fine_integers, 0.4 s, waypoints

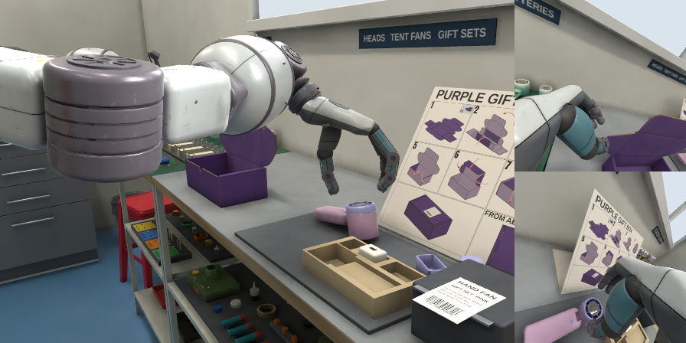R 826 -433 112, 0 -19 -98, 69 -71 14, 70, tips 21 13 153, 30 103 155, 6 103 154. L 810 201 184, 10 -81 -58, -99 -12 0, 30, tips 22 -33 153, 30 -83 155, 6 -83 154. Base. Camera 283 -1086 368, 44 86 -26, 88 -47 -6
82604,-43287,11233,27490,11061,-1012,6973,2107,1294,15325,2999,10289,15480,568,10325,15425,80952,20068,18413,17638,-15581,9118,2967,2152,-3334,15315,2965,-8347,15487,575,-8337,15424,0,0,0

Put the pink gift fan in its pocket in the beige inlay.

82639,-43981,7265,27337,11288,-1090,7008,2109,1327,15323,2995,10290,15479,571,10279,15427,80930,20032,18422,17636,-15589,9132,3009,2163,-3299,15322,2962,-8366,15491,589,-8322,15457,-13,-2,2
